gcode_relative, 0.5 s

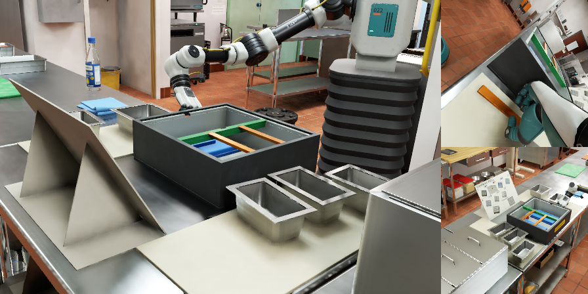R 456 -559 930, 21 -11 -97, 50 87 1, 17, tips 17 25 107, 17 69 108, 7 44 74, -10 40 66, -22 39 59. Base. Camera 1735 -13 1395, -89 -30 -35, -33 94 4

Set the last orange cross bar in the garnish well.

G91 G1 X-2.7 Y0.1 Z-19.0 A-0.5 B-0.3 C0.0 S16.7
